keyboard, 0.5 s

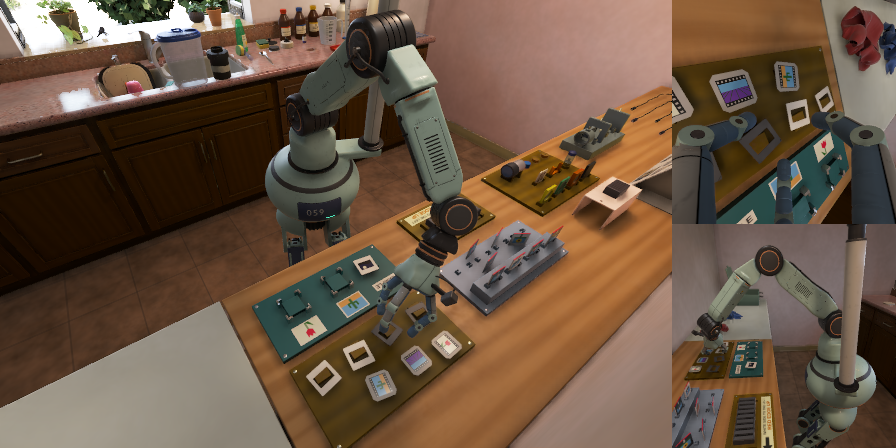R 122 619 369, -42 78 -47, -90 -32 28, 71, tips 0 -44 147, 38 22 147, -38 22 147. Base. Camera 694, 0 68 73, 100 -1 0

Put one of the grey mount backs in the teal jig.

> a11 f34 w5
